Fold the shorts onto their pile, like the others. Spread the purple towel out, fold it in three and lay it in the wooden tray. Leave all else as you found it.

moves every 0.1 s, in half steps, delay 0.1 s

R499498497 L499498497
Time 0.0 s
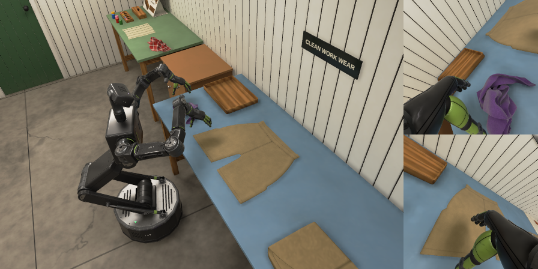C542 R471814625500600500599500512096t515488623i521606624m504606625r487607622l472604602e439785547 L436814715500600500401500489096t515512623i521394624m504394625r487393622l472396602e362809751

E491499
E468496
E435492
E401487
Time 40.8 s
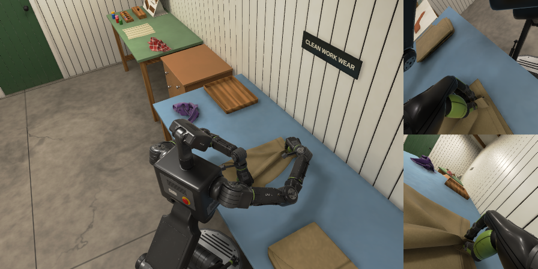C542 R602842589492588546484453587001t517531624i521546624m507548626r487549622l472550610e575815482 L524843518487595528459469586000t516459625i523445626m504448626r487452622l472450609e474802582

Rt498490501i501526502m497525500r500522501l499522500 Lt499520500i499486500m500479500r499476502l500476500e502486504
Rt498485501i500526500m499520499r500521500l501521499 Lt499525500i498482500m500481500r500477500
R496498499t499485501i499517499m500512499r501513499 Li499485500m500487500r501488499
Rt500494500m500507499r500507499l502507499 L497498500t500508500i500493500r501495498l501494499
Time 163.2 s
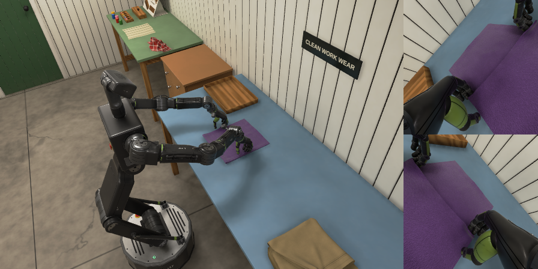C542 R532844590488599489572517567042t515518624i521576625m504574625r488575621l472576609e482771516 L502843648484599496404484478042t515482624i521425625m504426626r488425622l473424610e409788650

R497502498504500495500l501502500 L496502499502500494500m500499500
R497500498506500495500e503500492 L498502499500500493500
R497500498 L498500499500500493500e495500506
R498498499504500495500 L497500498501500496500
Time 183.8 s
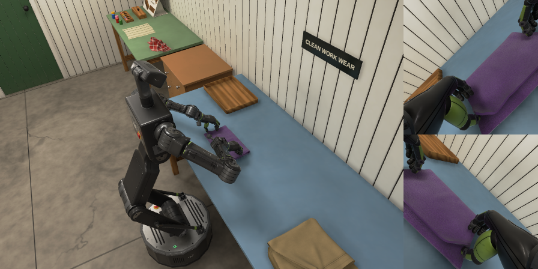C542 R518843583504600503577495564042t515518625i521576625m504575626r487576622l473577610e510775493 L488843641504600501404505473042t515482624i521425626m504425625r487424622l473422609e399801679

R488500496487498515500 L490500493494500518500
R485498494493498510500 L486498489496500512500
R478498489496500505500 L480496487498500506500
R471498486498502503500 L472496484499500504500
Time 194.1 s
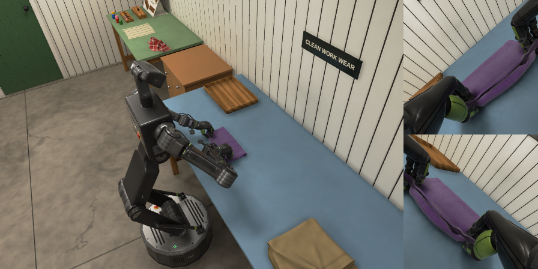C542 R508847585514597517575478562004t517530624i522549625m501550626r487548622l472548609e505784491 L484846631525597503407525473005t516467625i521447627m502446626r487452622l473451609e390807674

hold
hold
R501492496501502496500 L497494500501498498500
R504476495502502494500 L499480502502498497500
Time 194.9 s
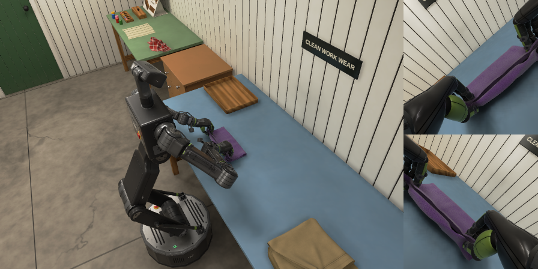C542 R510838585521595522574470560004t517530624i522549625m502549626r487547621l472548609e505782489 L485838632531595505409531473005t517467625i522447627m505447627r487452622l473451609e390805675

R512454504508500489500 L511454508503500490500
R514454505507502490500 L511454508503500490500
R517452507507502490500 L514452511504498488500
R518452509510500490500 L517452510505498486500
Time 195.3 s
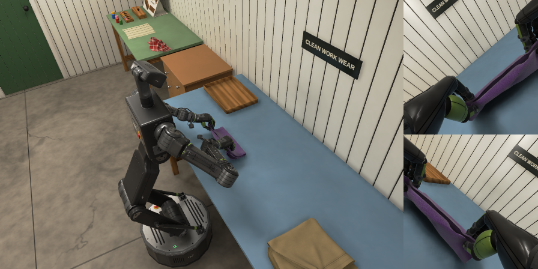C542 R513828587528592527572462558004t517531624i522550626m502549627r487547621l472548609e506779488 L488828634538592507412538473005t517466625i522446627m505446627r487452622l473451609e392804677

R522450511511500488500 L522450514505500486500
R526450512508500489500e509482502 L525450516505500486500e516486512
R531450515508500489500e509480504 L527450517503500485500
R534452518508502489500e509484504 L531452518503500485500
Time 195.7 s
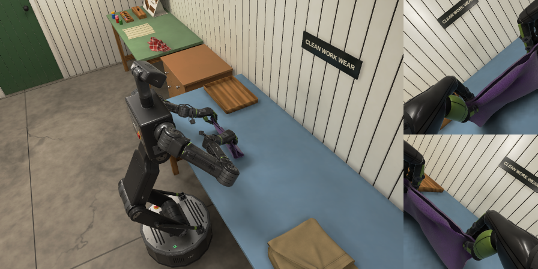C542 R519818590535588533568452555004t517531624i522550626m502550627r487547621l472548609e507775488 L494818637547588510416548475005t517466625i522446627m505446627r487452622l473451609e395802679

R535454516510502487500e508488503 L533454519503500485500
R535456516510500487500 L535456521503500485500
R537460517510500490500 L536462522505500486500
R537464517510502490500 L537464520504500488500
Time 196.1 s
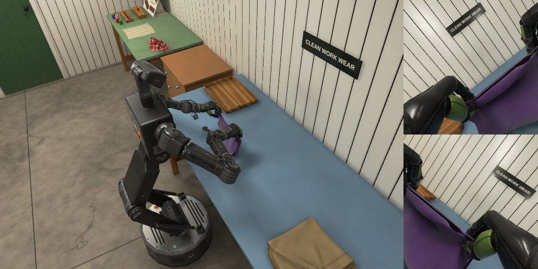C542 R528809594542582539564443551003t517532624i522550626m502550627r487547621l472548609e509773489 L503809642555582512421557476005t517466625i522446627m505446628r487452622l473451609e399800680

R537468517507504490500 L537468520503500490500
R537470517506504492500 L539470521503500490500
R537472520505504494500 L541472523502500491500
R537474520505504494500e511492518 L541472523502502491500
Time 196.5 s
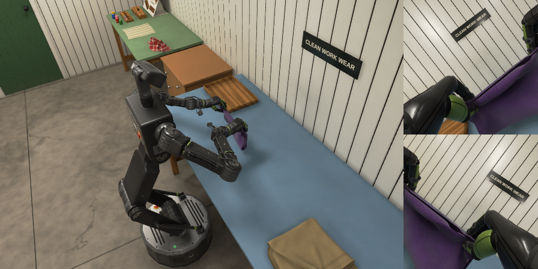C542 R536802598547578541562438547003t517532624i522551626m502550627r487547621l472548609e510772492 L512802646561578514425562477005t517465625i522445627m505446628r487452622l473451609e404799680

R537478517505504494500e511490518 L539476521503502492500
R537478517505504494500 L541478523503500492500e524488505
R534480518505502494500 L539480521502500491500
R534482518505502494500 L537482520502502491500
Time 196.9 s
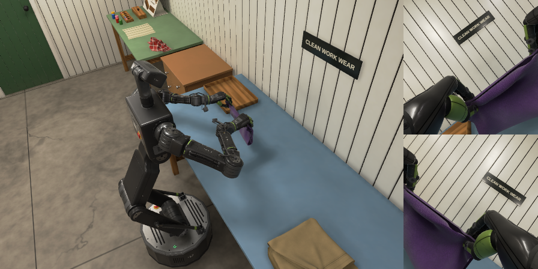C542 R545798602551575543561434543003t517532624i522551626m502550627r487547621l472548609e512770495 L521798651565575514428566479005t517465625i522445627m505446628r487452622l473451609e409797681

R533486517505504494500 L536486519502502494500
R531486515504504495500 L536488519502500494500
R528490513504502495500 L534490518502500494500
R524492511504502495500 L528492516502502494500
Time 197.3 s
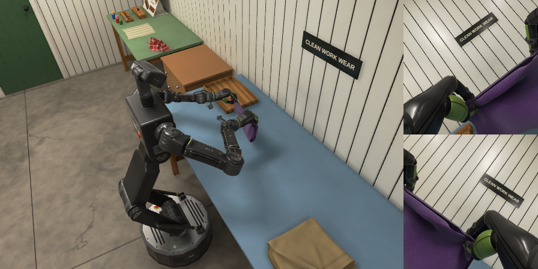C542 R552795606555572543559430540003t517532624i522551626m502550627r487547621l472548609e514771499 L529795655568572515431569480005t517465625i522445627m505446628r487452622l473451609e413796680

R514494505 L516494509
hold
R498496499
hold
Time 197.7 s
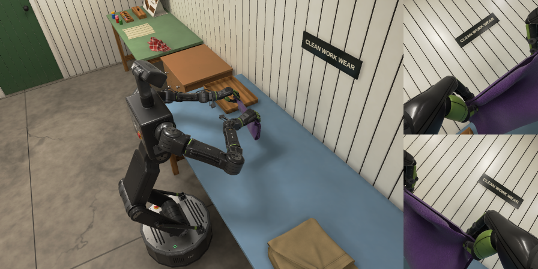C542 R554795607556571544559429539003t517532624i522551626m502550627r487547621l472548609e514771500 L531795656569571514432571481005t517465625i522445627m505446628r487452622l473451609e414796680

hold
hold
hold
hold
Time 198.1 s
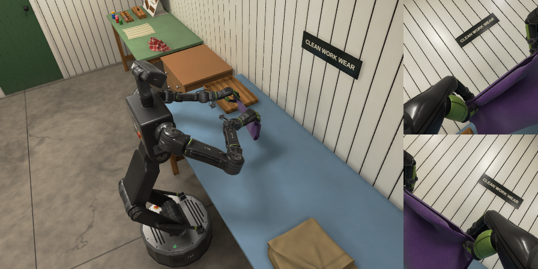C542 R554795607556571544559429539003t517532624i522551626m502550627r487547621l472548609e514771500 L531795656569571514432571481005t517465625i522445627m505446628r487452622l473451609e414796680

L498496499
Re503498502 Le505500504
Re504502501 L497496500e505504506
R498496499e504508501 L497496500e508510506
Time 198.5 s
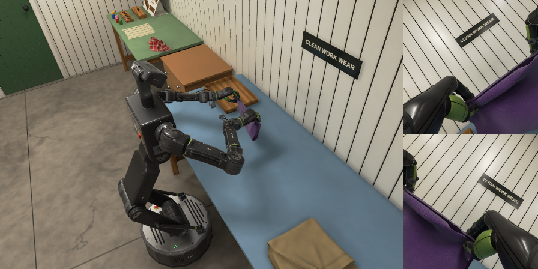C542 R554795607556571544559429539003t517532624i522551626m502550627r487547621l472548609e514772500 L532795656569571514432570481005t517465625i522445627m505446628r487452622l473451609e415796681

Re504512501 Le510514507
Re506516499 Le511518508
Re506518499 Le513520510
Re504520501 Le514520508
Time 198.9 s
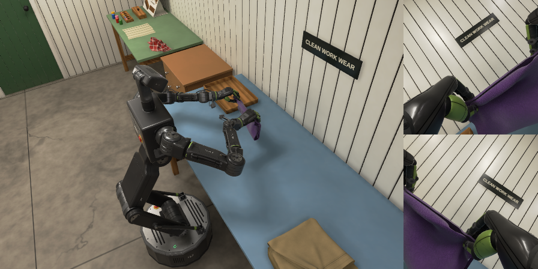C542 R554795607556571544559429539003t517532624i522551626m502550627r487547621l472548609e515775500 L532795656569571514432570481005t517465625i522445627m505446628r487452622l473451609e417800683

Re504520501 Le514520508
Re504518501 Le512520507
Re504518501 Le514520505
Re504516501 L497496500498498499500e512516504
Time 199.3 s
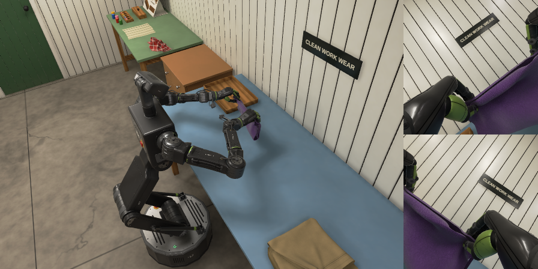C542 R554795607556571544559429539003t517532624i522551626m502550627r487547621l472548609e516779500 L531795656569571514432570481005t517465625i522445627m505446628r487452622l473451609e419804684

Re502512501 Le510514503
R500498497
Re502506501 L498498499e504506501
hold
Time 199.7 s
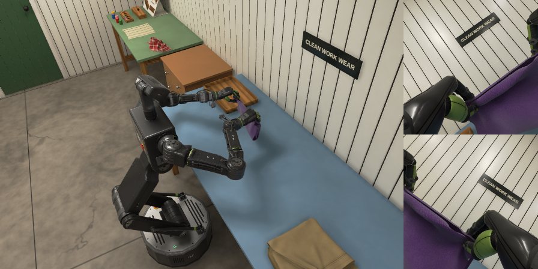C542 R554795607556571544559429539003t517532624i522551626m502550627r487547621l472548609e516780500 L531795656569571514432571480005t517465625i522445627m505446628r487452622l473451609e421806685

hold
L499496502501500498500
hold
hold
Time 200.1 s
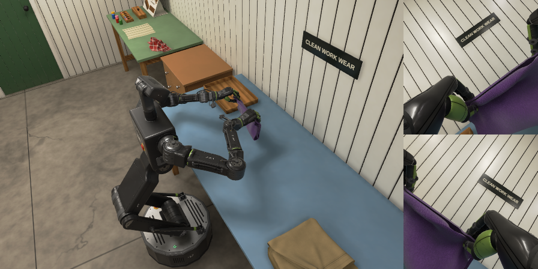C542 R554795607556571544559429539003t517532624i522551626m502550627r487547621l472548609e516781500 L532795656569571514432571480005t517465625i522445627m505446628r487452622l473451609e421806685

hold
B500502500
B501508500
B501517500
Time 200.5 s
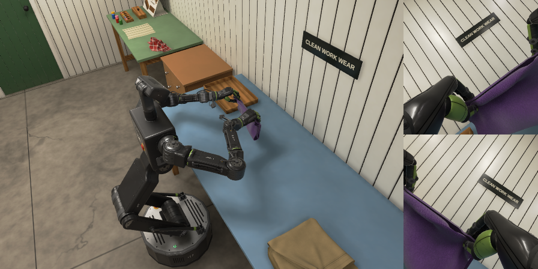C542 R554795607556571544559429539003t517532624i522551626m502550627r487547621l472548609e516781501 L531795657569571515432571481005t517465625i522445627m505446628r487452622l473451609e421806686

B502526500
B503536501
B503544501
B504550500
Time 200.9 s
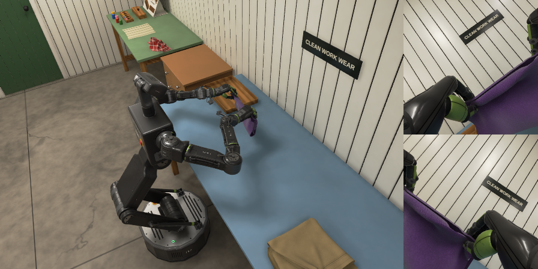C542 R548795622555571544559429539003t517532624i522551626m502550627r487547621l472548609e511781515 L526795671569571515432570480005t517465625i522445627m505446628r487452622l473451609e415806699

B504556500
B505561501
B505564501
B505565501
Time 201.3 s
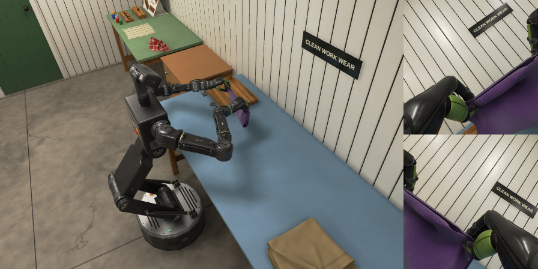C542 R539795646555571544559429540003t517532624i522551626m502550627r487547621l472548609e501781538 L516795695569571515432571480005t517465625i522445627m505446628r487452622l473451609e405806723

B505566501
B505564501
B505562500
B504558500
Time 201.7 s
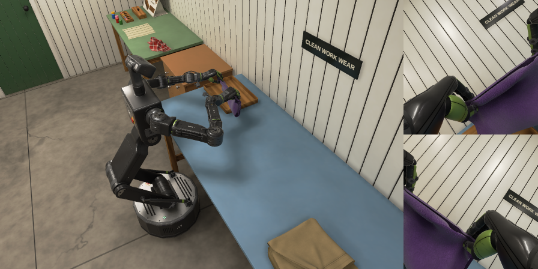C542 R528795672555571544559429540003t517532624i522551626m502550627r487547621l472548609e491781564 L505795721569571515432571480005t517465625i522445627m505446628r487452622l473451609e394806749

B504553501
B503546501
R499498494 B503539500
B502531500
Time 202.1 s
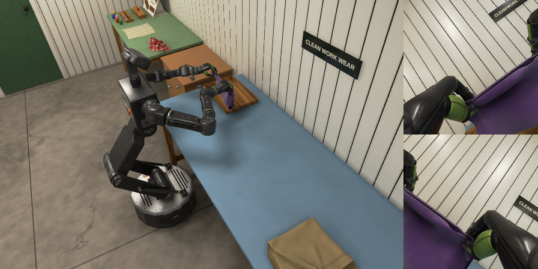C542 R519795692555571544558429540003t517532624i522551626m502550627r487547621l472548609e483781584 L497795741569571515432571480005t517465625i522445627m505446628r487452622l473451609e386806768

B502522500
B501513500
hold
hold
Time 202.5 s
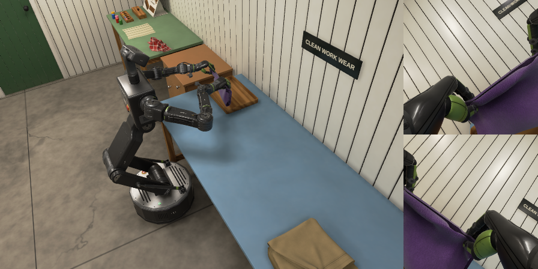C542 R517795698555571544559429540003t517532624i522551626m502550627r487547621l472548609e480781590 L494795747569571515432571480005t517465625i522445627m505446628r487452622l473451609e384806774

hold
hold
hold
hold
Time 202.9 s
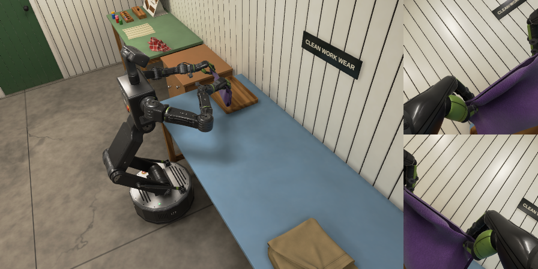C542 R517795697555571544559429540003t517532624i522551626m502550627r487547621l472548609e480781590 L495795746569571515432571480005t517465625i522445627m505446628r487452622l473451609e384806774

hold
hold
hold
R498498499
R501498506501500498500 L501498506
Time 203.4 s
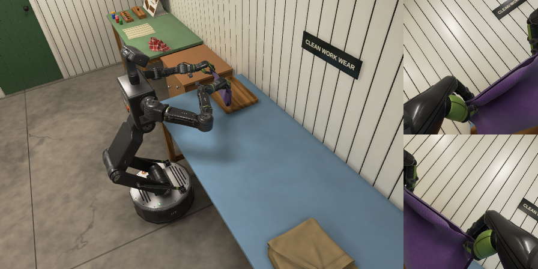C542 R517795697555571544559429540003t517532624i522551626m502550627r487547621l472548609e480781590 L494795746569571515432571480005t517465625i522445627m505446628r487452622l473451609e384806774

R508498519504500495500 L507498518501500496500
R516500529505500494500 L512498531503500492500
R518502539507502490500 L517502540502500491500
R523502542508502489500 L520502543503500490500
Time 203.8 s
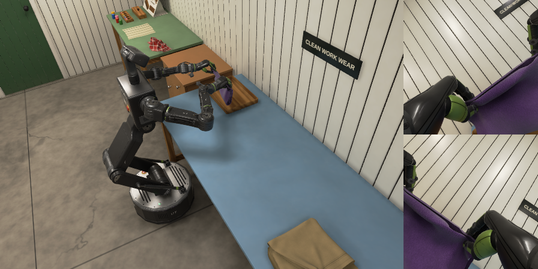C542 R521795703558567546556426537003t517532624i522551626m501550627r487547621l472548609e481784595 L498795752572568516435573481005t517465625i522445627m505446628r487452622l473451609e382806774

R526502542507502488500 L522502541503500490500
R528502543508502486500e502520547 L523504542503500490500
R530504543510502487500e501518546 L528504543504500488500
R534506541510500487500e498522546 L530506540504500488500
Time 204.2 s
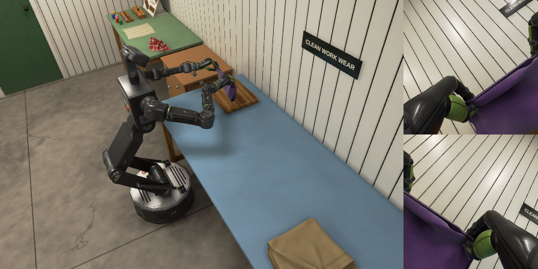C542 R527796713564559549549419532003t517532624i523551626m501550627r487547621l472548609e482788605 L504796762577562517440578482005t517465625i522445627m505445628r487452622l473451609e382808774

R538508539511500486500e496524545 L532506537504502488500
R541510536511502486500 L535508534504500488500
R540512533511502486500 L536510529504498488500
R543514530511500486500 L535514526504498488500
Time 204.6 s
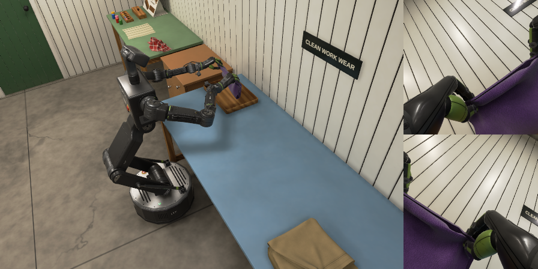C542 R537798721570548552541413526003t517533623i523551626m501550627r487547621l472548609e481793614 L512798770581555518447583484005t517465625i522445627m505445628r487452622l473451609e386811770

R542518527510500487500 L535516524503498490500
R541524526510502487500 L536522522502498491500
R539526524510502487500e484518555 L534524521503498490500
R538528523508500489500 L531526518503498490500
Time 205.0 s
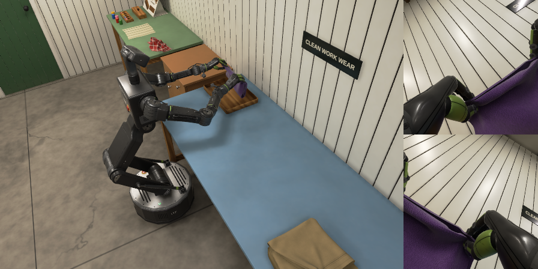C542 R546803728574538555533408520002t517533623i523551626m501550627r487547621l472548609e478799625 L520803775585549520453587485005t517465625i522445627m505445628r487452622l473451609e393817762

R536526519508500489500 L531528516503498492500
R532528517508502489500 L528526513502498494500
R529526514507502490500 L524522511502498494500
R520518510505500494500 L518518506502498494500
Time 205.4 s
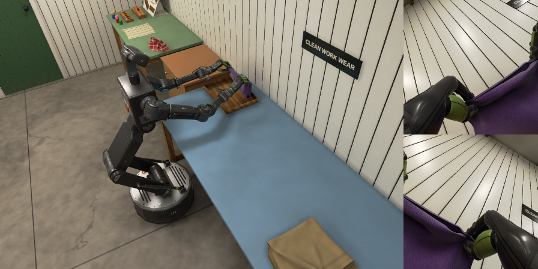C542 R554810732577530556526405514002t517533623i523551626m501550627r487547621l472548609e473800639 L527809779586545522457589485005t517464625i522445627m505445628r487452622l473451609e401821750

L507510500
R500498497501500498500 L500500497
hold
R497496498
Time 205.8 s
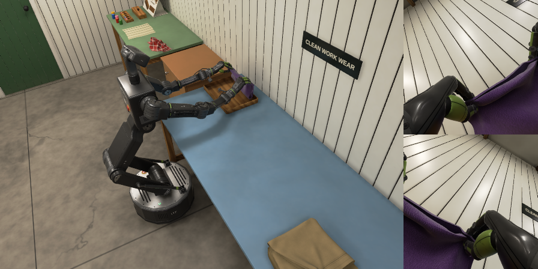C542 R556811733577528557525404514002t517533623i523551626m501550627r487547621l472548609e472800642 L528811779587544523458590486005t517464625i522445627m505445628r487452622l473451609e404821746

hold
hold
hold
R496496495 L497492498
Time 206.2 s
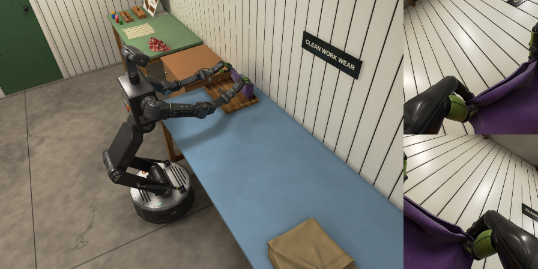C542 R556811733577528557525404514002t517533623i523551626m501550627r487547621l472548609e472800642 L528811779587544523458590485005t517464625i522445627m505445628r487452622l473451609e404821746

R495494494
hold
hold
hold
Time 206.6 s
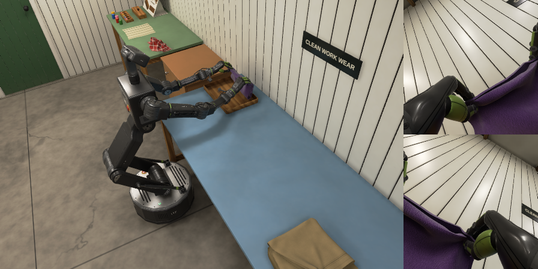C542 R556811732577528557525404514002t517533623i523551626m501550627r487547621l472548609e472800641 L528810779587544523458590485005t517464625i522445627m505445628r487452622l473451609e403821746

R497498498
hold
hold
hold
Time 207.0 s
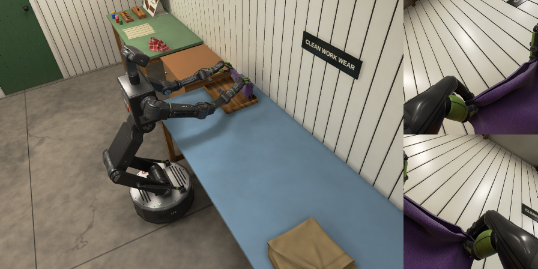C542 R556811733577528557525404514002t517533623i523551626m501550627r487547621l472548609e472800642 L528811779587544523458590485005t517464625i522445627m505445628r487452622l473451609e404821746

hold
hold
hold
hold
